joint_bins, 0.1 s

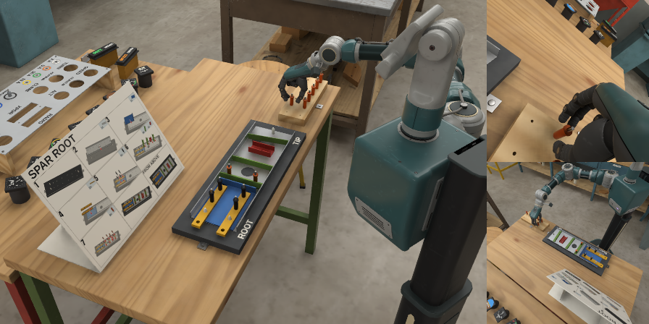R joints 88 50 -98 79 92 -41 -2, 671 -208 58, 3 2 -100, 86 51 4, 24, tips 15 27 124, 24 66 125, 6 67 125, -10 40 66, -21 39 60. Torso joints 693. Base. Camera -437 768 1013, 63 -44 -64, -58 -82 0

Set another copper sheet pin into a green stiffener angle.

128 128 128 128 128 128 128 61 128 128 128 128 126 128 128 126 128 128 128 128 128 128 128 128 128 128 128
